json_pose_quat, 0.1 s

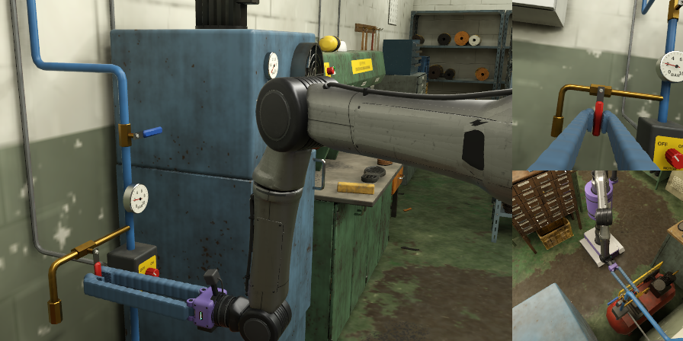R 1008 -351 930, 100 -1 0, -1 -100 1, 16. Camera 241 527 1465, 39 -89 -24, -92 -40 1
{"arm": {"position": [1.008, -0.351, 0.930], "rotation": [0.004, 0.707, 0.000, 0.707], "gripper": 0.016}}

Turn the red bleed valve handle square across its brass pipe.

{"arm": {"position": [1.008, -0.350, 0.930], "rotation": [0.001, 0.707, 0.003, 0.707], "gripper": 0.056}}
